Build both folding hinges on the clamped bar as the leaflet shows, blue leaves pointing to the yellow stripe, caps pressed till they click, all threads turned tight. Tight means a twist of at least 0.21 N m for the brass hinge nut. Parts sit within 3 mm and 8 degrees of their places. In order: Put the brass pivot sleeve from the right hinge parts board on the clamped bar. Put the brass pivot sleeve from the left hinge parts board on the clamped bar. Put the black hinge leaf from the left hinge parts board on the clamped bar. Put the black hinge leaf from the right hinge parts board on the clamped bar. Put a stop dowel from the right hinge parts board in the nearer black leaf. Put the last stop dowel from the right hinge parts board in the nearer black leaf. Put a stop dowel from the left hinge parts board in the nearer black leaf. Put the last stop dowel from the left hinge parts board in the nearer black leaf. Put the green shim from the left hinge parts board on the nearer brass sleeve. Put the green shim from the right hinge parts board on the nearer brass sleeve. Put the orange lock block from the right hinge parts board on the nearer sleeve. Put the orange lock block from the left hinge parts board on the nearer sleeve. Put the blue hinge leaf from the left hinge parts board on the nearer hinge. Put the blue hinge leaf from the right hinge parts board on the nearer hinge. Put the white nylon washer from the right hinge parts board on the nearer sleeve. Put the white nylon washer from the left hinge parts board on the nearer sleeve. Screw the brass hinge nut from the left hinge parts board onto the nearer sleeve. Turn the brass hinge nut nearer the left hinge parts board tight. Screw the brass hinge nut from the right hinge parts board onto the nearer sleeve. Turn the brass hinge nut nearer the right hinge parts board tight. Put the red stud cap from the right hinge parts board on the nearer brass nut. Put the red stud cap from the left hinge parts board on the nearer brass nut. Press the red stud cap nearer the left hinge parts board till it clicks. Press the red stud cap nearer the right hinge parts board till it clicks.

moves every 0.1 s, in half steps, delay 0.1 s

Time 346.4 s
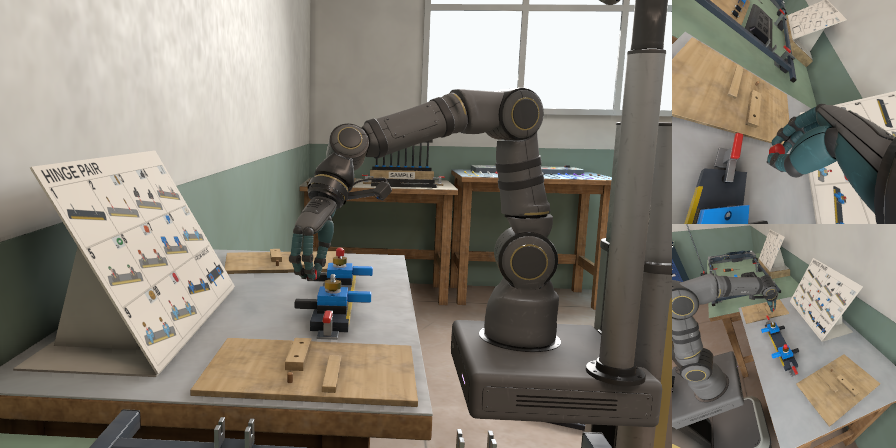C510 R493558483498600497444496417008t513529604i520550605m505549605e580497530

R533506581t499508498
R521512557
R511514532t499507498i500496499m500497499
R506512517t500505498i500497499m500498499
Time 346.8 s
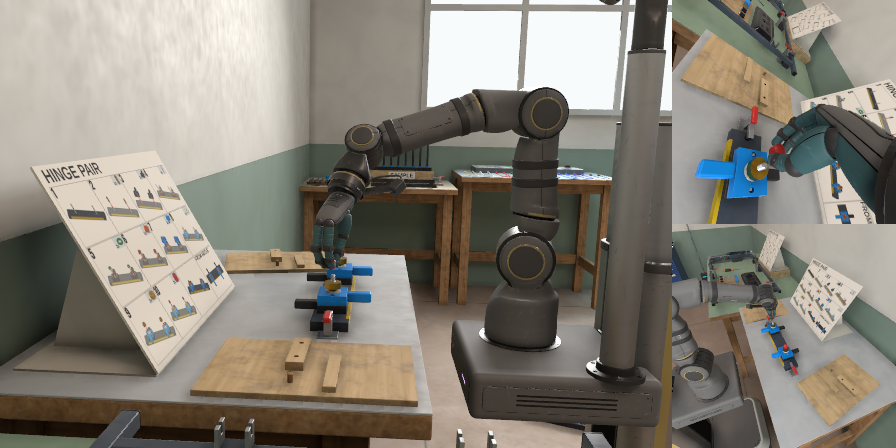C510 R499559498497600496444495417008t513529604i520549605m505549605e589497529

Ri500498500
R501504504500500500500
hold
R498500500
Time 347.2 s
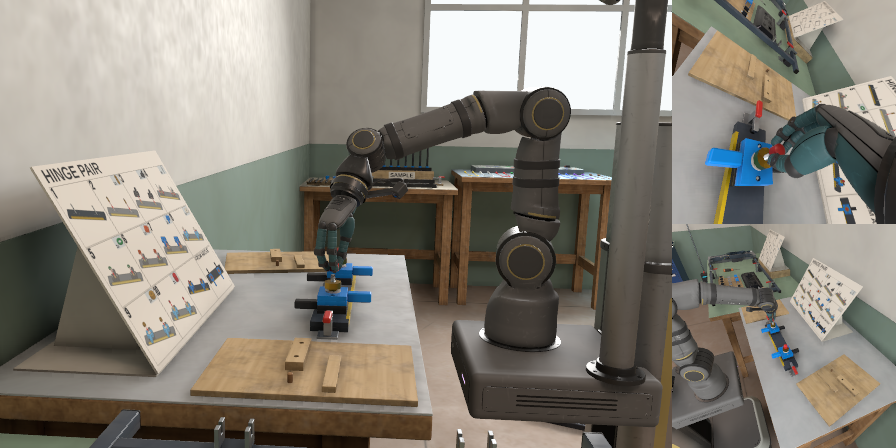C510 R500560500498600496445495417008t512529604i520550605m505550605e589497529

hold
hold
R498502502497500497500
R497504505494498493500
R497508505
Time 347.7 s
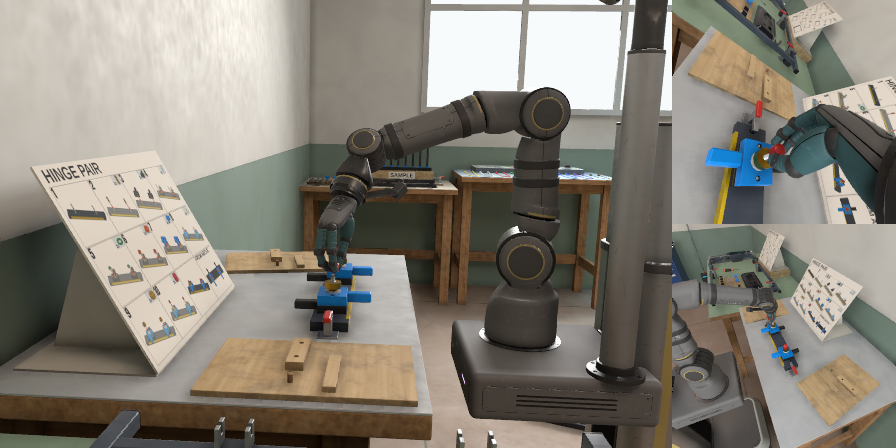C510 R500560500498600496445495417008t512529604i520550605m505550605e589497529

R499510504t501505499i499497499m500497499
R500512502
R500514502
R498514500
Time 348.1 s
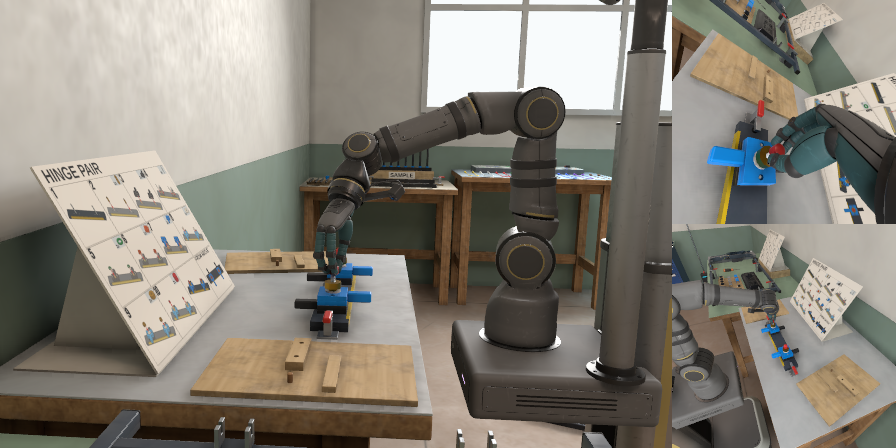C510 R500562500500600494445495417008t513529604i520550605m505550605e587497530

R498512502
Rt500507498i499496498m500496498
Rt500505499i499496499m500497499
hold
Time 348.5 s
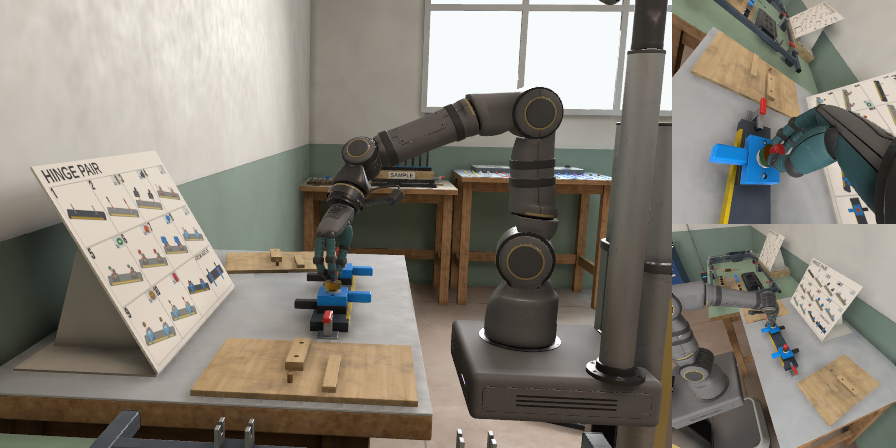C510 R500564500501600493445495417008t513529604i520550605m505550605e587497530

hold
Rt500502499i500498499m500498499
R500502502t500500499i500500499m500499500
Rt500499500i500501500m500501500
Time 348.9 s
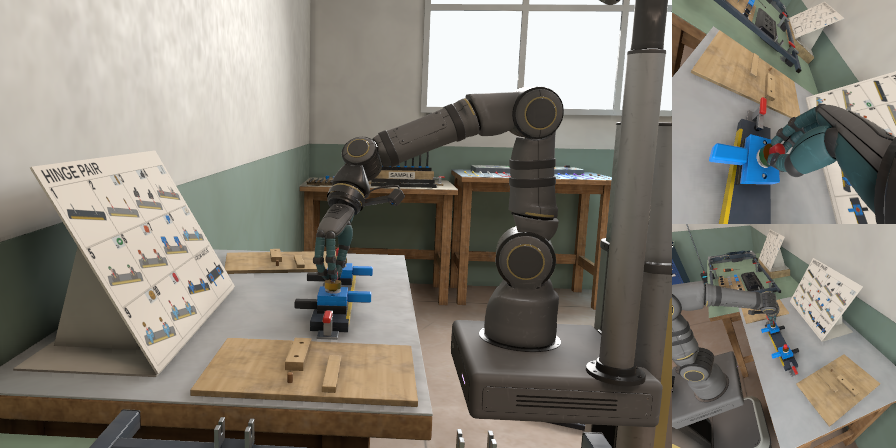C510 R500564500500600493445495417009t513529604i520550605m505550605e587497530

R500500500t500498500i500502500m500502500
R500494500t500498500i500502500m500502499
R498486500t500497500i500503500m500503500
R498474502t500491500i500509500m500510500
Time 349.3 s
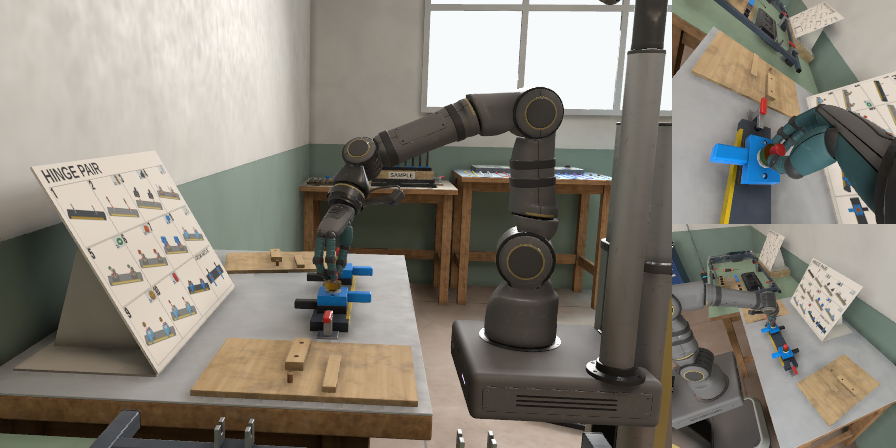C510 R500564500501600493445495417013t512527604i520552605m505552605e587497530

R498466502498502500500t500486500i500514500m500514500
R499470504485502506500t500482500i500518500m500518500
R499478506468500511500t500484500i500516500m500515500
R498486509459500518500
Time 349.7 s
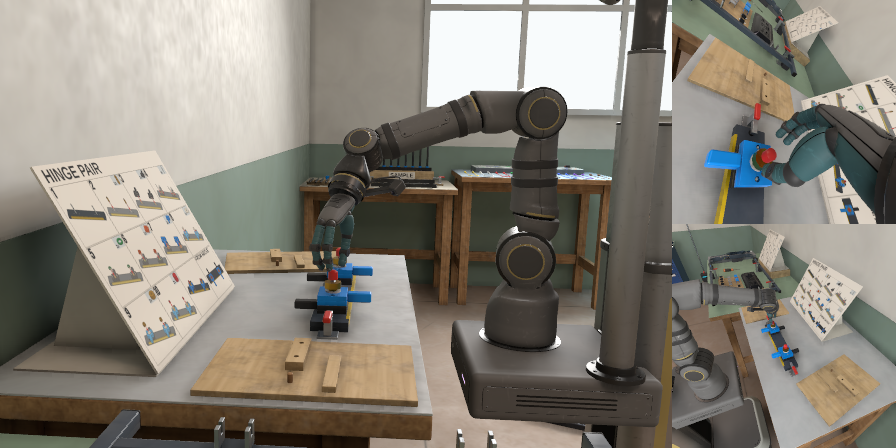C510 R500559500499599490445491417043t512512604i520568605m505568605e588497529

R498490511457500518500
R498494509470502513500
hold
hold
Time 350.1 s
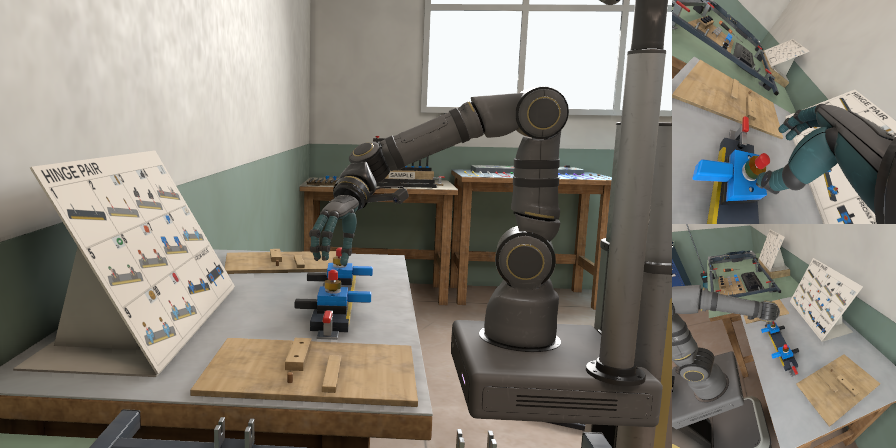C510 R500557501490594469446468422058t512505604i520575605m505575605e590497530

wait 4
R498500500
hold
hold
Rt504501501i500503500m500501500
Rt525515500i500513498m500510501
Rt544536490i501530489m500527498
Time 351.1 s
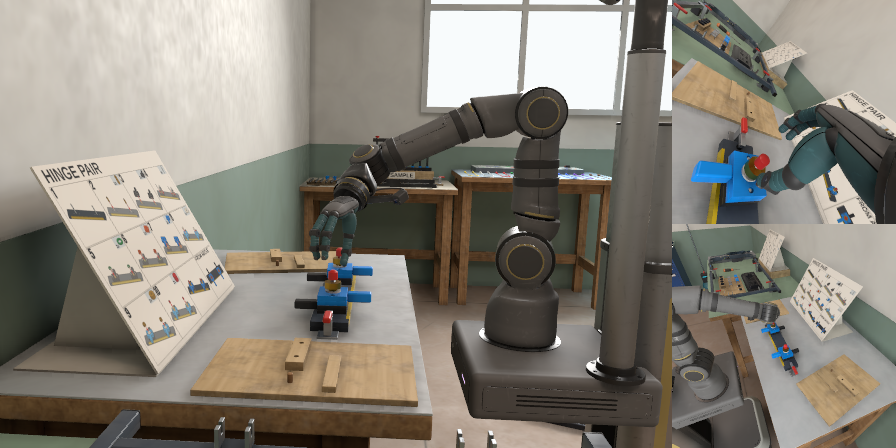C510 R500557501490594468446467422058t513504604i520575605m505575605e589497530

Rt544556474i502538480m499539492
Rt520566462i502531480m499539484
Rt494555464i501518486m499529483
Rt485533478i500509492
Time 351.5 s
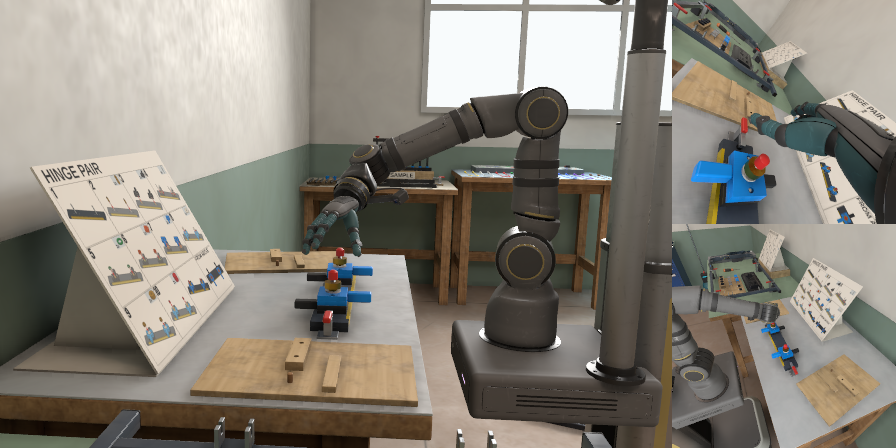C510 R500557501490594468446467422046t564553584i522612589m505612599e589497530

Rt489512493i499501500m499505495
Rt496496504i494482515m499482512
Rt494483510i491454525m499439515
Rt485470510i493432520m501416487
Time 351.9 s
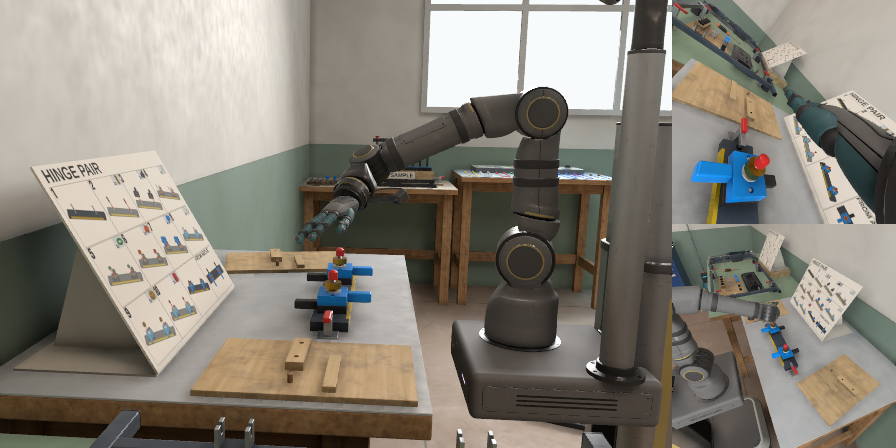C510 R500557501490594468446467422023t550584564i521616586m504623591e589497530

Rt475462502i497438508m502430464
Rt475468495i500461499m502465460
Rt482478496i501485498
Rt491489497i500498500m500498492
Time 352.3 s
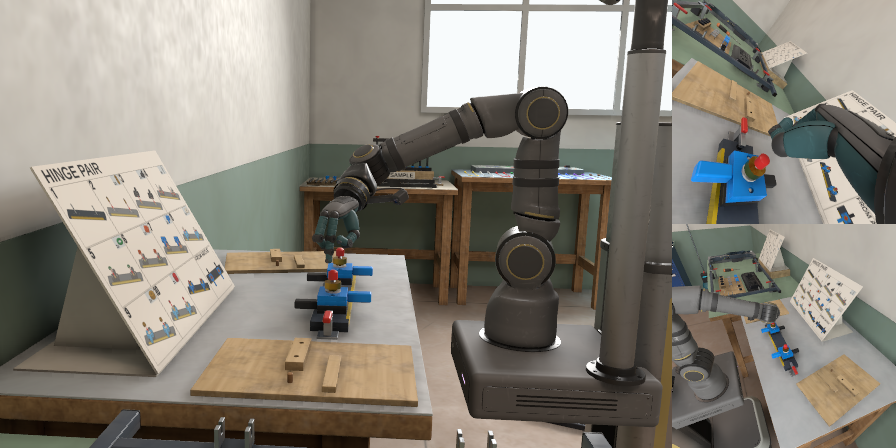C510 R500557501490594468446467422000t528549572i514547606m505538570e589497530

Rt497497499i500498500
R498502500t498497498i500498500
R498506500i501496499
R500512500i500498499
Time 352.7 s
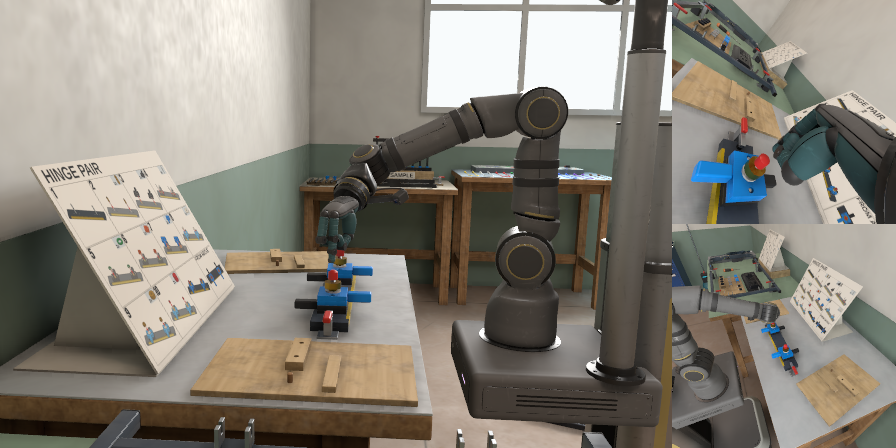C510 R500557501490594468446467422000t519539569i514544606m505536563e589497530

R500514500i500498499
R500514500
R498514500
R498514502i500501500
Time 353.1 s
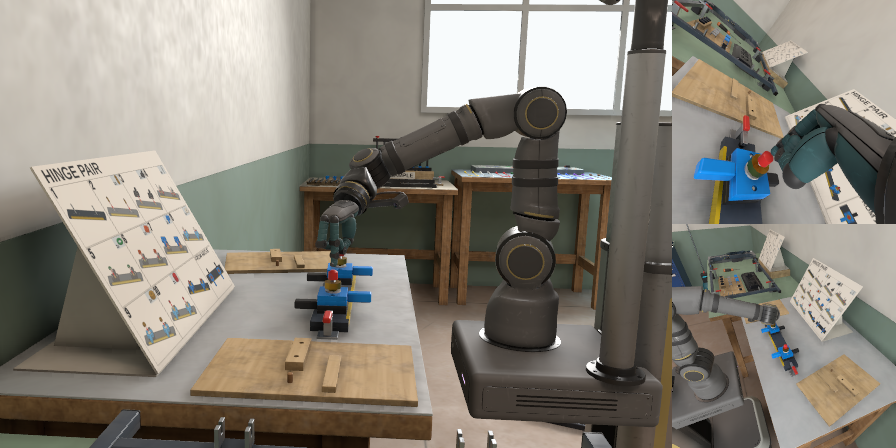C510 R500559501489594468446467422000t518537567i515538604m505536563e589497530

R498516502i500501500
R500514502
R500518502500500500500i500502501
R500524500i500501500
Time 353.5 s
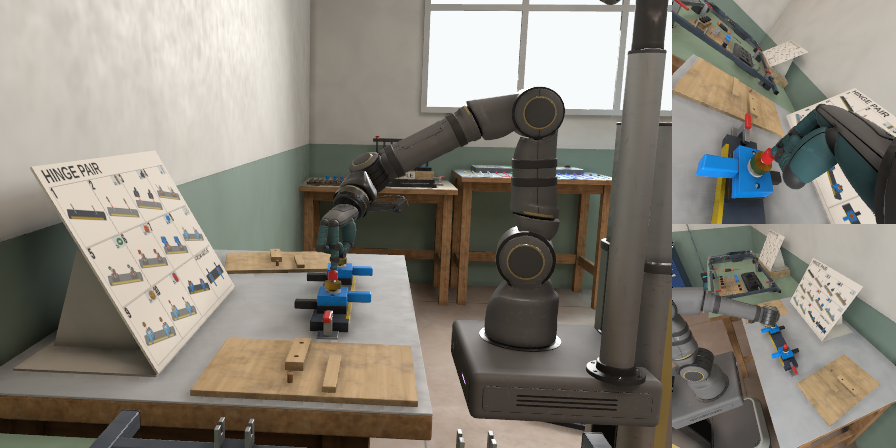C510 R500561501489594468447467422000t518537568i515538604m505536563e588497531

R498526500i500501500
R498532498i499501500
R496502499i499502501
R496502499502500498500i499503501
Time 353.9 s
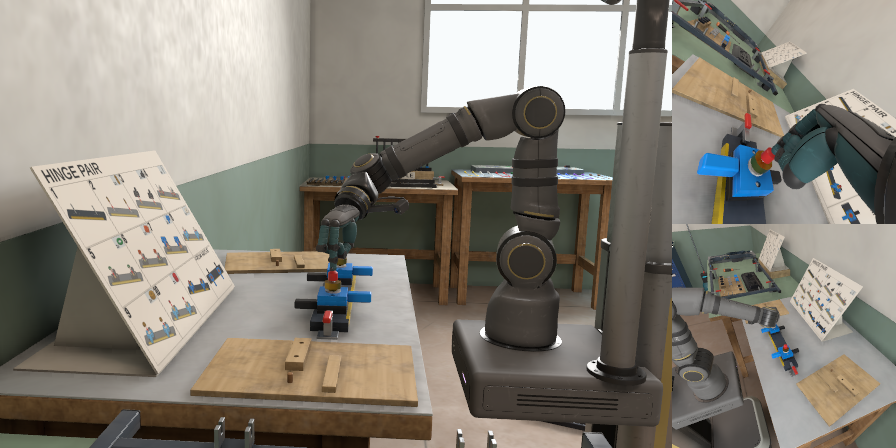C510 R500561501488594467447466423000t518537568i514541605m505536563e588497531

Ri499502501
R498502498i500501500
Ri500501500
Ri500499500
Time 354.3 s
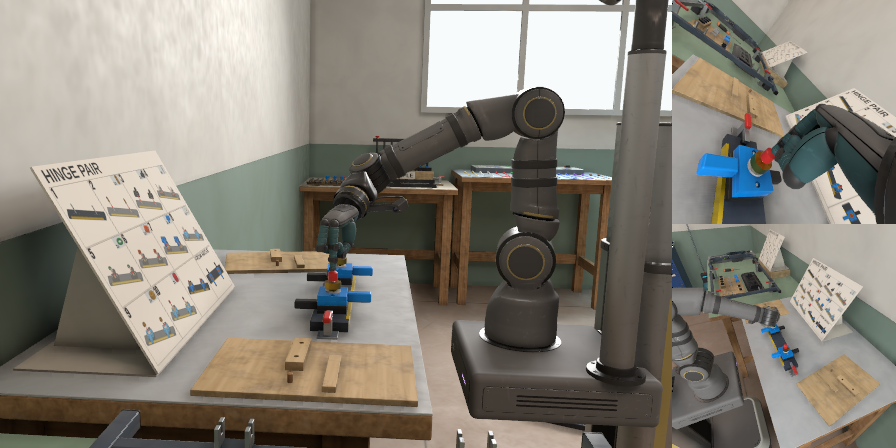C510 R500561501489594467446467422000t518537567i514541605m505536563e588497531

R500498502i500501501
R500488510
R501480522
R501474549
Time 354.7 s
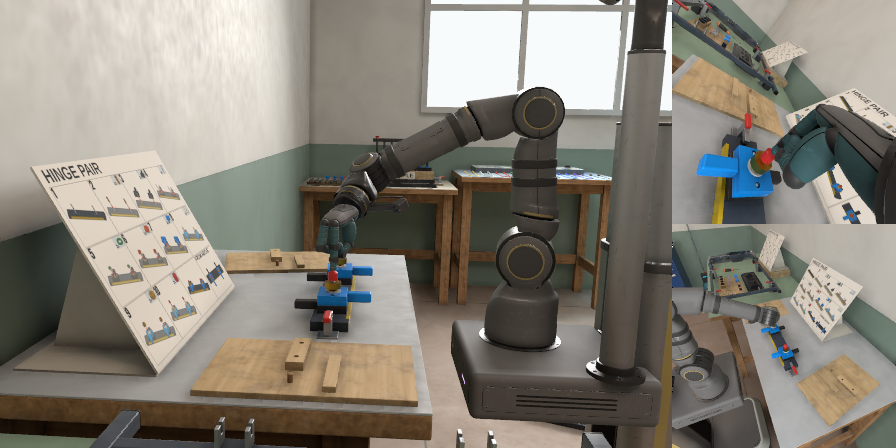C510 R500561501489594467446467422000t518537567i515540604m505536563e588497531

R503476577
R506482605
R506488626
R507494636
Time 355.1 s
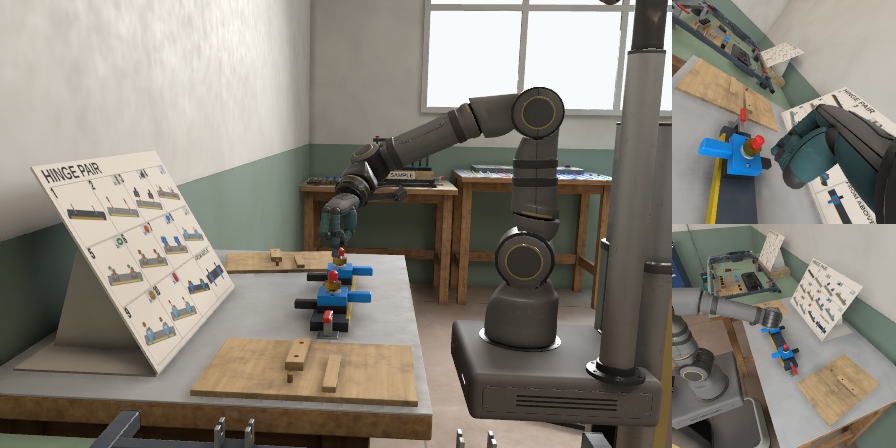C510 R500557512489594467446467422000t518537567i515539604m505536563e589497531

R507498636
R506504624
R506508605
R504514581
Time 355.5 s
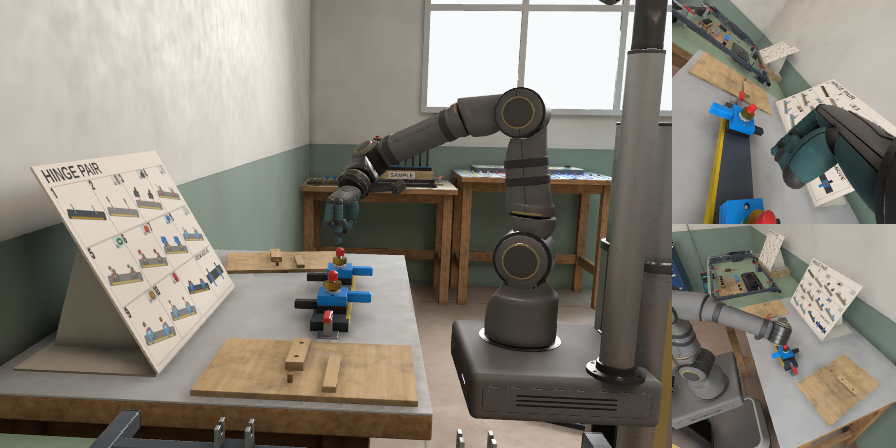C510 R502556534489594467446466423000t518537567i515539604m505536563e583497535

R503516559
R502516534
R500512516
R499508506
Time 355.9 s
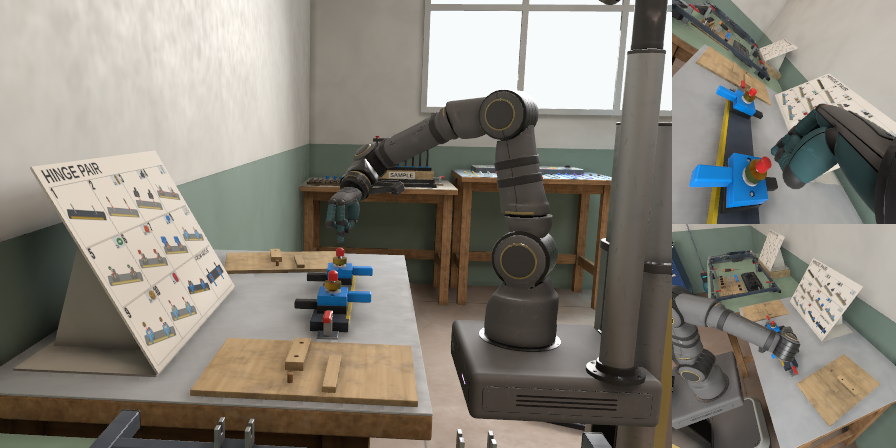C510 R503558545489594467446467422000t518537567i515539604m505536563e578498539

hold
hold
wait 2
R500504500
R500508500
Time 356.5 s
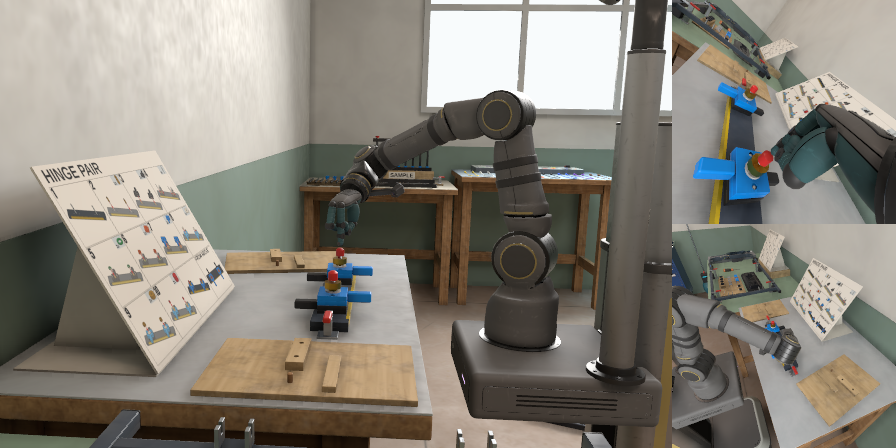C510 R503559546489594467446467422000t518537567i515539604m505536563e578498539

R500512500
R500514500
R498514500
R498516502
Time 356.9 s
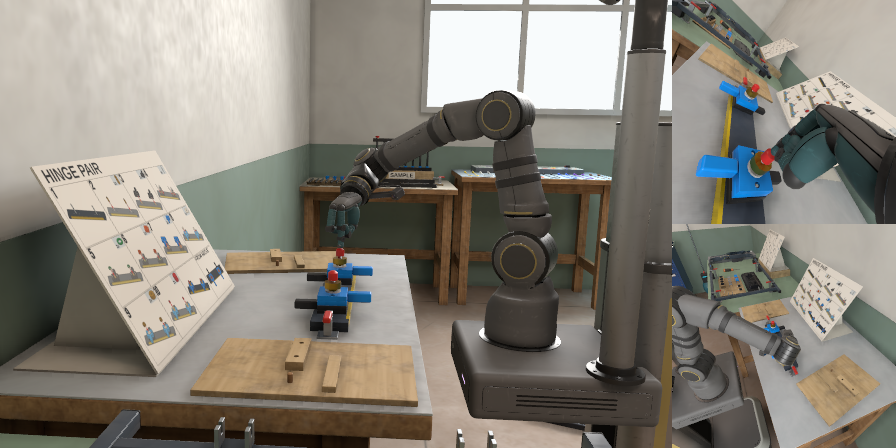C510 R503561546489594467446467422000t518537567i515539604m505536563e578498539

R498520500
R498524500i499502501
R498528500
R498532500i499501500
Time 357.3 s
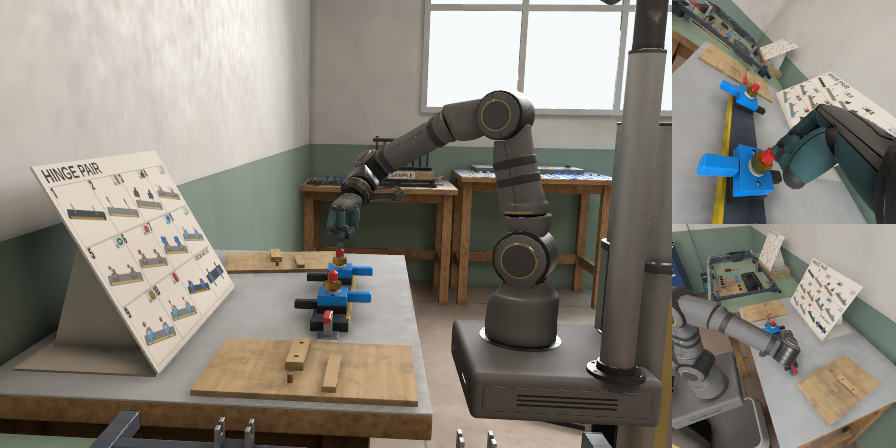C510 R503561546488594467447466423000t518537567i515541605m505536563e577498540

R496502499i500499500
R496502499502500498500
Ri500498500
Ri500498499
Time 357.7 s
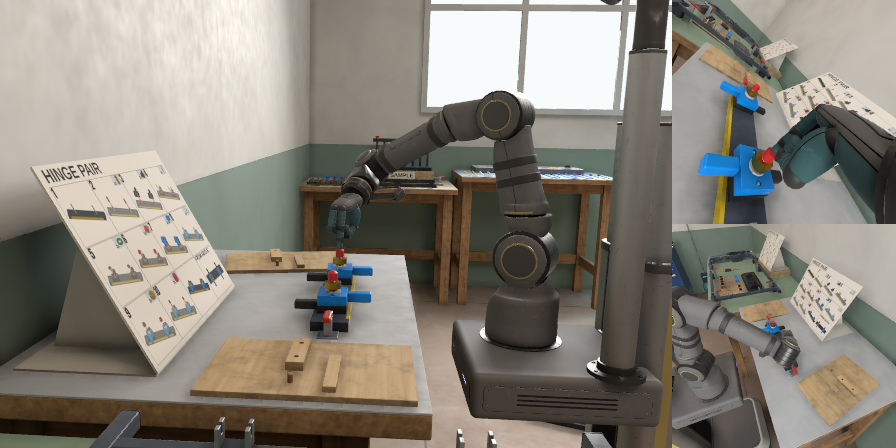C510 R503561546489594467447466423000t518537567i514542605m505536563e577498540

R498502500
hold
Ri500499500
R498498500502500500500
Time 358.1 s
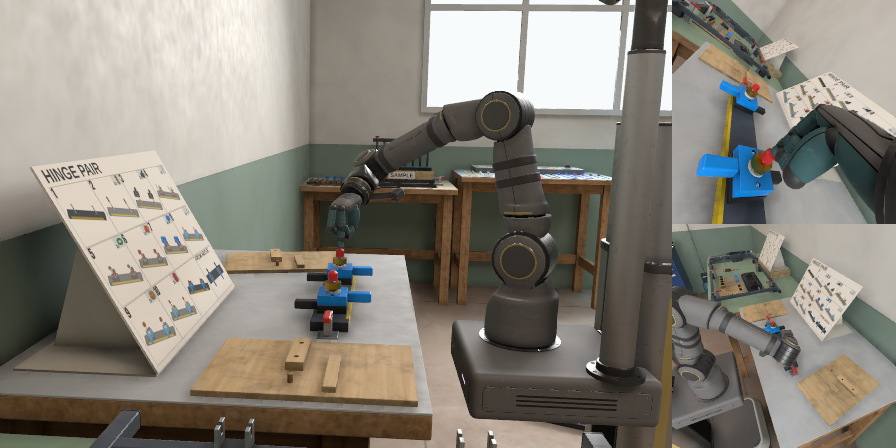C510 R503561546489594467447466423000t518537568i515539604m505536563e577498540

R498488502
R502476502504502499500i500501500
R513466505507510496500
R528458506513518495500
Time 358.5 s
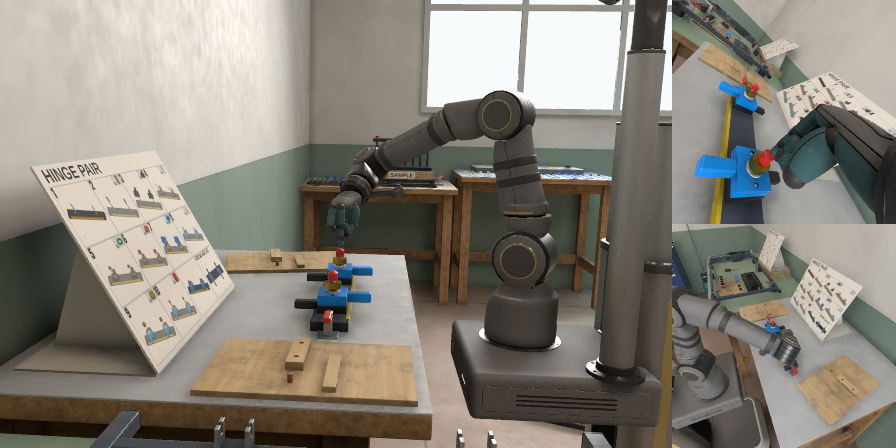C510 R503560546489594468446467422000t518537568i515539604m505536563e578498539

R542450511521528491500
R552440513526536488500
R557434516529540483500
R557436516529540483500
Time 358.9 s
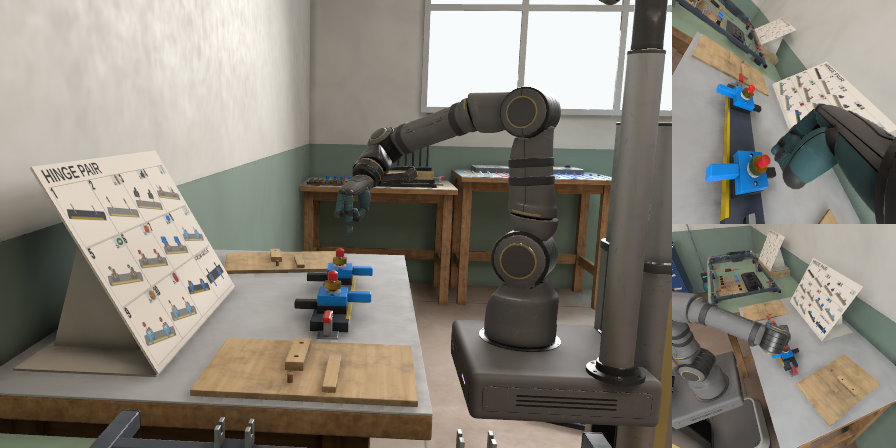C510 R509552548489597479435477428000t518537567i515540604m505536563e589497533

R551440515525536484500
R542450513521530485500
R531462509515524486500
R520474508510516490500
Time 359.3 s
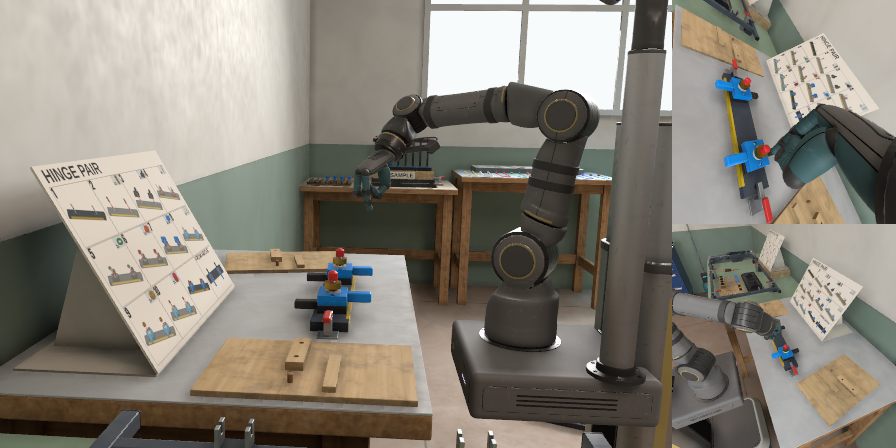C510 R518542550496600496419494441000t518537567i515540604m505536563e602499524

R512486506505510495500
hold
hold
R498500500
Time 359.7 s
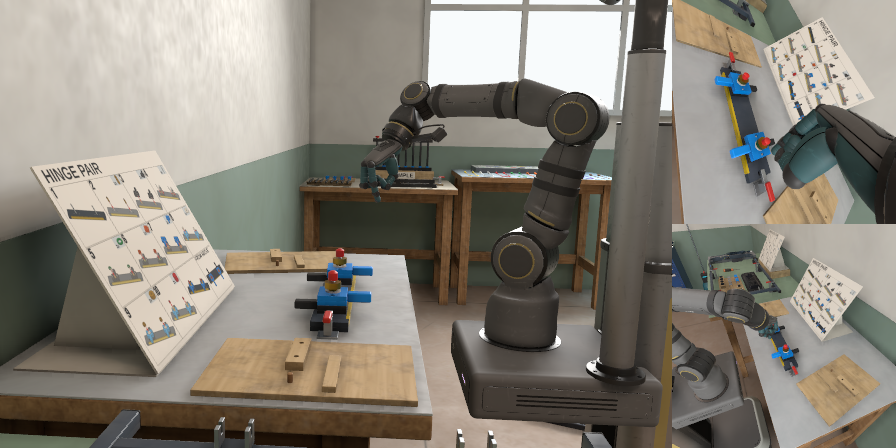C510 R521538551500600500415500447000t518537567i515540604m505536563e604499522

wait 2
Rt499501503i499504501m500500501
Rt498497519i499518504m500502513
Rt497480534i500535503m499512530
Rt496459533i502542499m498538540
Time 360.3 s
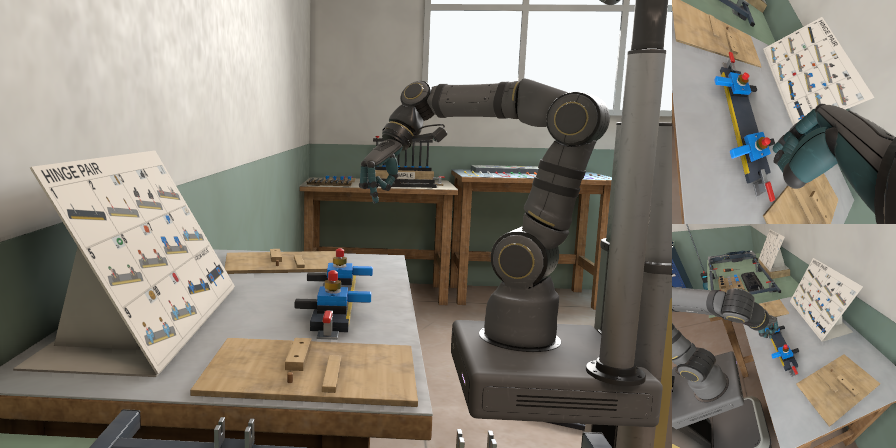C510 R521538551500600500415500447000t517537577i513550607m505536569e604499522

Rt496456519i504533496m499550530
Rt498469505i504519496m500539514
Rt499484498m500524502
hold
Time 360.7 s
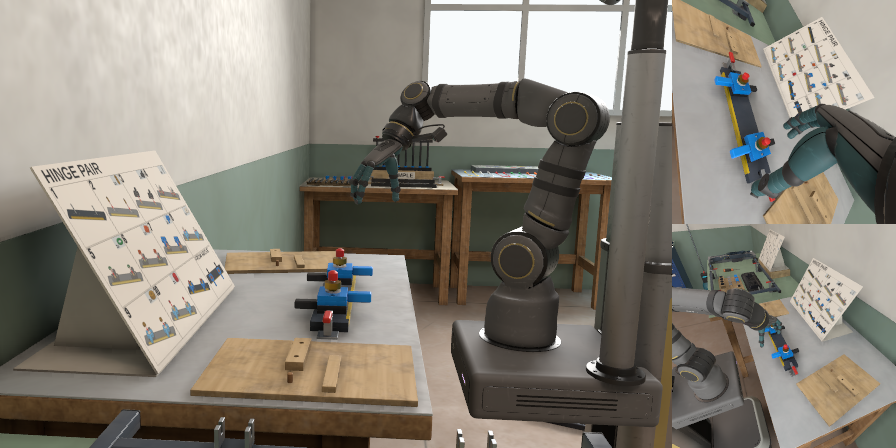C510 R521538551500600500415500447079t513494604i517588604m504583606e604499522

hold
hold
hold
hold
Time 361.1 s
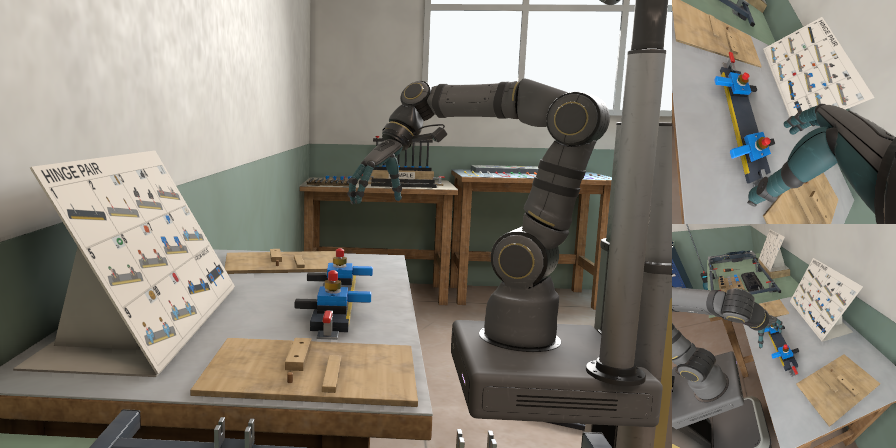C510 R521538551500600500415500447081t513490603i518589604m503589606e604499522

hold
hold
hold
hold
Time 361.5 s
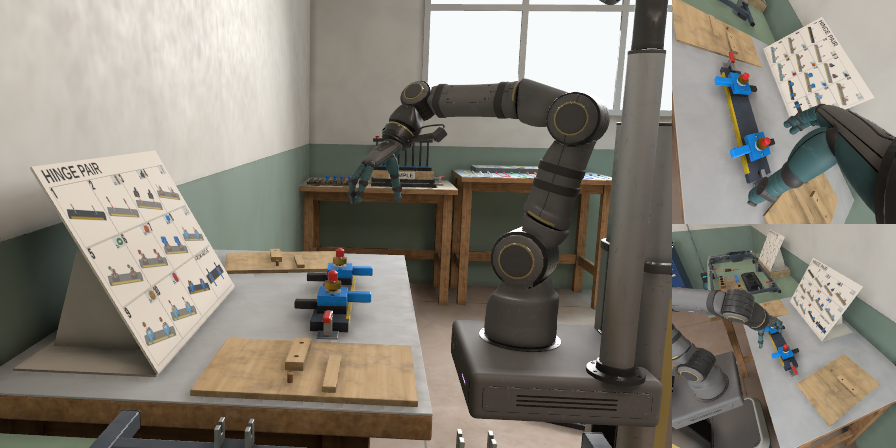C510 R521538551500600500415500447081t513490603i518589604m503589606e604499522

hold
hold
hold
hold
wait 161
done
